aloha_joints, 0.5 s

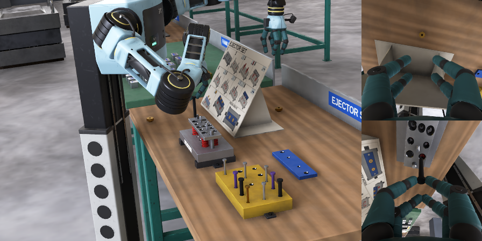R joints 53 29 -71 135 -102 95 54, 224 -2 1011, -24 24 -94, -71 -71 0, 10, tips 19 -14 130, 19 13 130, -19 6 128, -19 -5 128. L joints 99 70 -96 98 -82 94 -22, 459 360 1070, -7 -5 -100, 65 -76 0, 36, tips 19 26 131, 19 -26 131, -19 -26 131, -19 26 131. Torso joints 777. Base. Camera 702 -1615 1521, -29 90 -34, 96 28 -8
[1.730, 1.225, -1.683, 1.707, -1.437, 1.633, -0.378, 0.32, 0.019, 0.026, 0.131, 0.019, -0.026, 0.131, -0.019, -0.026, 0.131, -0.019, 0.026, 0.131, 0.923, 0.505, -1.238, 2.352, -1.779, 1.667, 0.935, 0.09, 0.019, -0.014, 0.130, 0.019, 0.013, 0.130, -0.019, 0.006, 0.128, -0.019, -0.005, 0.128, 0.777, 0.000, 0.000, 0.000]

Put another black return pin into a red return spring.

[1.729, 1.225, -1.683, 1.707, -1.436, 1.633, -0.379, 0.32, 0.019, 0.026, 0.132, 0.019, -0.026, 0.131, -0.019, -0.026, 0.132, -0.019, 0.026, 0.131, 0.910, 0.506, -1.257, 2.346, -1.804, 1.650, 0.921, 0.00, 0.019, -0.005, 0.127, 0.019, -0.003, 0.124, -0.019, -0.002, 0.124, -0.019, 0.003, 0.124, 0.777, 0.000, 0.000, 0.000]
